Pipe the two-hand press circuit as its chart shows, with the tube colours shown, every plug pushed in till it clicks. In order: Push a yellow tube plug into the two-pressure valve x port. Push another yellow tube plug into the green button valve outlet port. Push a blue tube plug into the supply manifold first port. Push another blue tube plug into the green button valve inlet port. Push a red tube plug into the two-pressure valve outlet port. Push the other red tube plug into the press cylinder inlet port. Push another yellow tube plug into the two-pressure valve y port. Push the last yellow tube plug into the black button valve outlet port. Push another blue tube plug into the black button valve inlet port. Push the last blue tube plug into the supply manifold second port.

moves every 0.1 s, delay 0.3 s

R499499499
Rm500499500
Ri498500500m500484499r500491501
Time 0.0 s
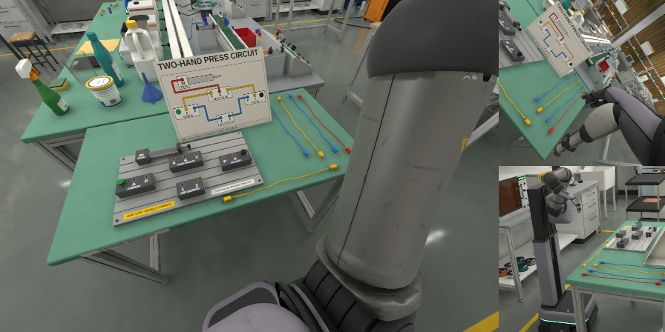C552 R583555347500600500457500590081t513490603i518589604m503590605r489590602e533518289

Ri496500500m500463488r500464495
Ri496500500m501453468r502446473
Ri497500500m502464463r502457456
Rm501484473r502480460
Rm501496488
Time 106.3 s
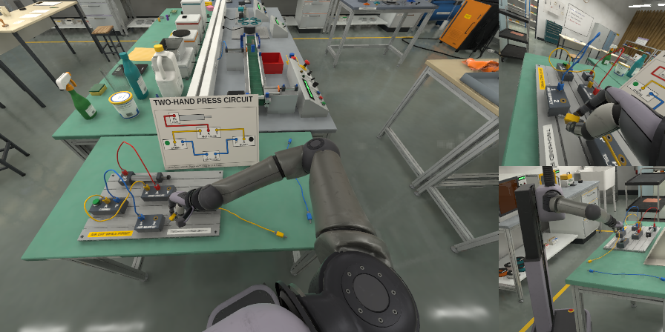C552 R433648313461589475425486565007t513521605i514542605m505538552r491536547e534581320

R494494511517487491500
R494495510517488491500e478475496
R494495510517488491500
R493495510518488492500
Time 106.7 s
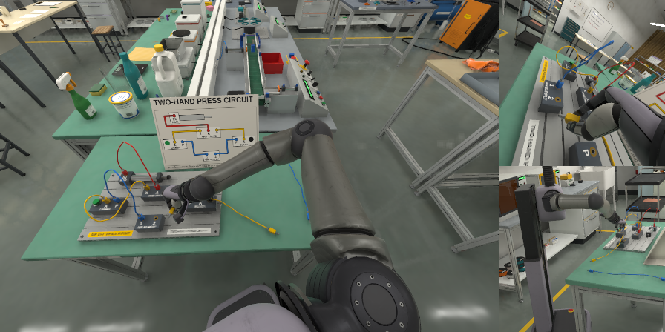C552 R432646317475596487415485550007t513521604i514543605m505538552r491536547e526569320

R493495510518488492500
R493496509518488493500
R493497509518488493500
R494497509518488493500
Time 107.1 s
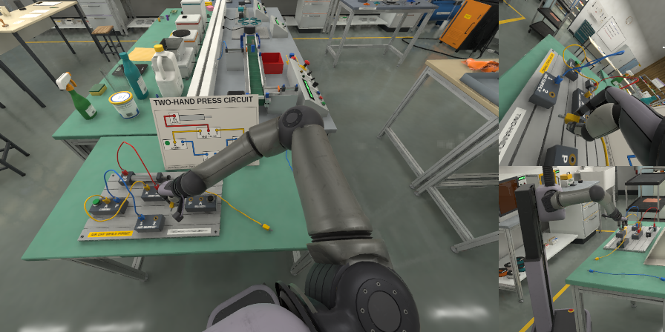C552 R430645322486599505407485533007t513521604i514542605m505538552r491536547e519562318

R493497510518488494500
R493497511518488495500
R493498511518488495500
R493499512518487496500
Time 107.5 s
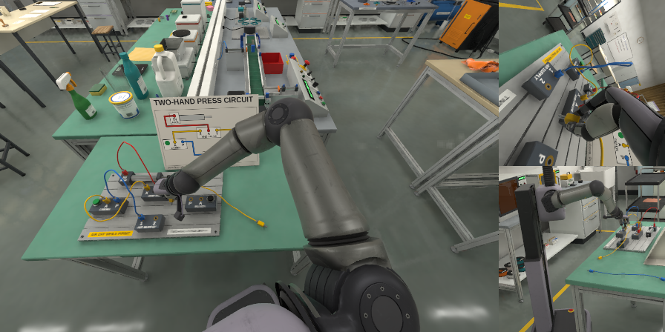C552 R428644326492597524402488516007t513521604i514542605m505538552r491536547e512557315

R492499512518487496500
R492500512518487497500e496508501
R492501513518486498500t502514497i501493498e500511503
R492502514518486499500
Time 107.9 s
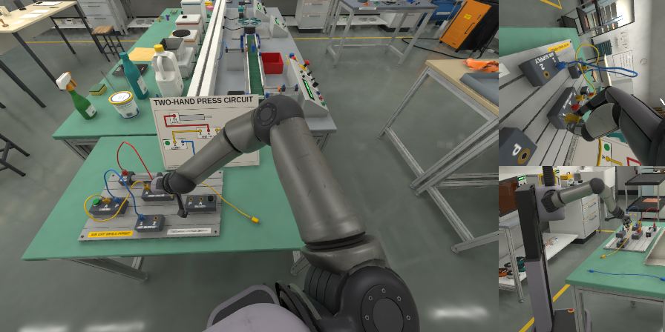C552 R426644331492590543400492499007t513521604i514542605m505538552r491536547e508557314

R492504515518486500500
R491506514518487501500
R492510512514491501500
R493513510t500511497i502490496
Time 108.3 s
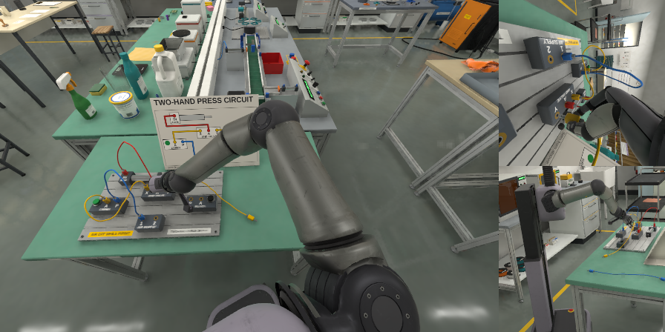C552 R423644337486579560402496481006t514523604i514544606m505538552r491536547e508561315

R496511505504498500500
hold
hold
hold
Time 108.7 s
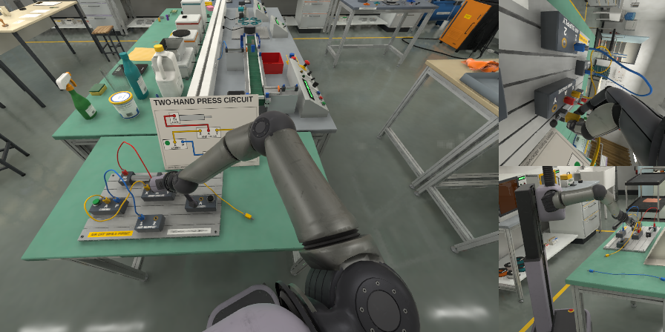C552 R420647341479569569404499471006t514523604i514545606m505538552r491536547e508568316

R500499499
hold
hold
R500498499
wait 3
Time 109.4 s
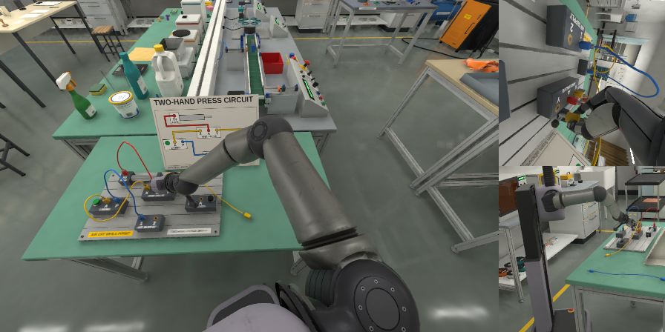C552 R420648342478569569404499471006t513523604i514545606m505538552r491536547e508568316

R499501498499500502500
R498502497497500504500
R498504497496500506500
R498503497497500506500
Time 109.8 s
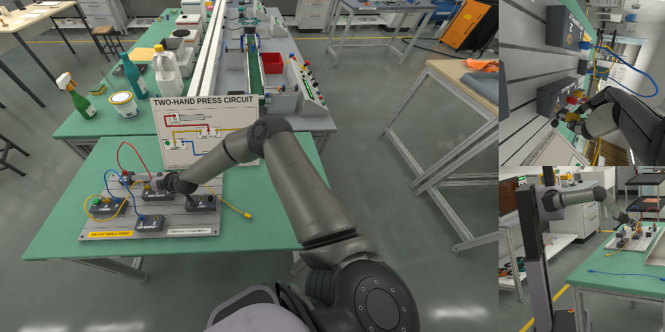C552 R419648342478569569404499470006t513523604i514545606m505538552r491536547e508568316

R499505498498500505500
R499504499
R499505499
R499505499
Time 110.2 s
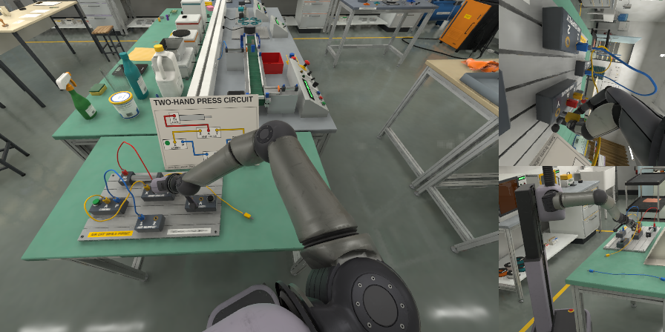C552 R419650341473570566405492471006t513523604i514545606m505538552r491536547e511574317

R500504499
hold
hold
Rt501512496i502487495
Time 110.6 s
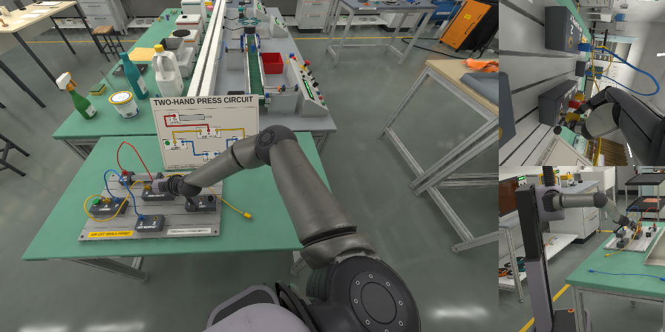C552 R418651341473570566405490471006t513524604i514545606m505538552r491536547e511576318

Rt501514496i502485494
Rt501516495i502483493
Rt502518494i503480491
R500502500t503527489i505472485
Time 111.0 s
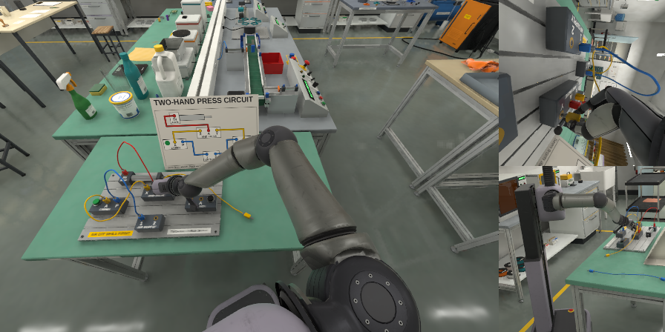C552 R418651341472570566405490471005t513524604i514545606m505538552r491536547e511576318

R500505500t504529487i505469482
R501508500t504530487
R501510500
R502511500
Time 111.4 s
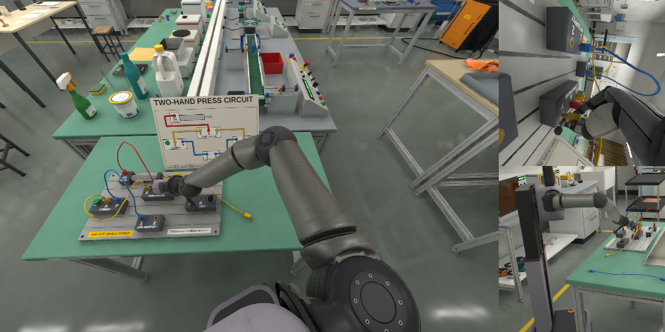C552 R418652341472570566405490471004t512525604i514545606m505538552r491536547e511577318

R502511501
R503511501
R503510502
R503509502
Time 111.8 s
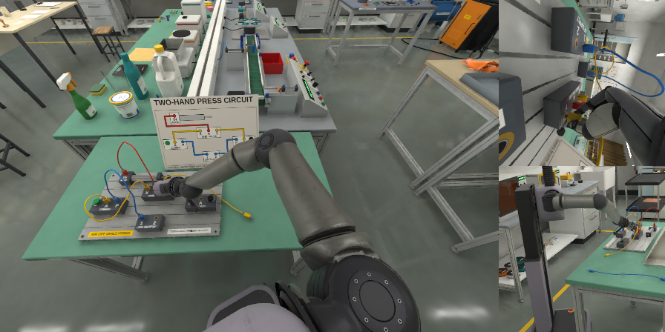C552 R418654341472569567405490471003t510526603i514546606m505538552r491536547e511579318

R503509502t509527488
R503509502
hold
hold
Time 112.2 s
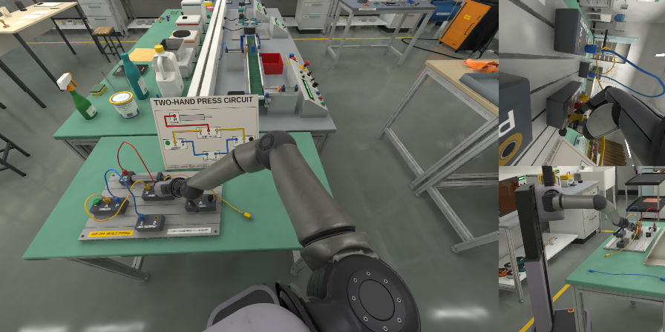C552 R419655341472569567405490471003t509527603i513547606m505538552r491536547e512580319

hold
R501502501t505514495i503482493
R499500500t500499500i500499500
R498499500t500498500i499501500
R498498499t499497500i498502500
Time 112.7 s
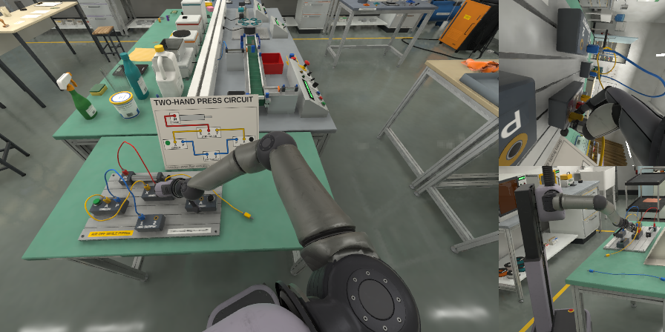C552 R419655341472569566405490471003t509527603i513547606m505538552r491536547e512580318

R499497498t500497500i499503500
R500496495t501493500i499512499m500499502r500499502
R503495491t503484501i500522497m500500505r500499504e503496501
R505493488500500499500i500520497m500498505r500498505e504493502
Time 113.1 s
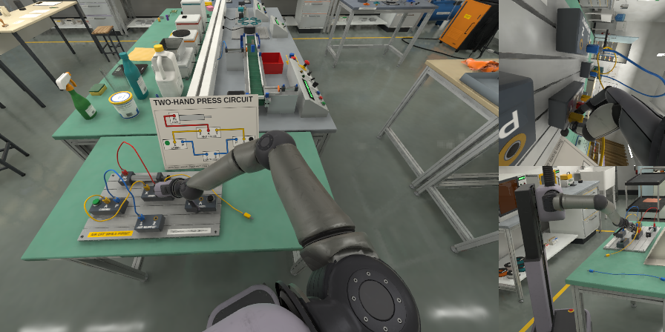C552 R419655341473570566405490471007t509524603i513548607m505538552r491536547e511579317

R507491485497499498500t502492501i500511499m500499505r500499505
R509489483494498497500t501500500i500502500m500500505r500499504
R515488481490496494500m500500504r500500503
R521488479486493491500m500500503
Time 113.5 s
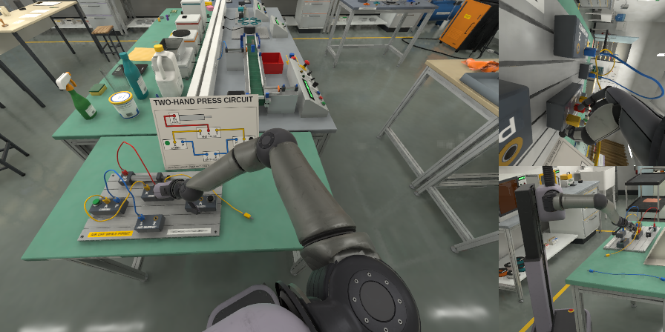C552 R420653338473570566405491471030t511510604i513568604m505537557r492534552e512576318

R527490478484492489500
R532492477483491488500
R535495478483491487500
R537496480483491487500
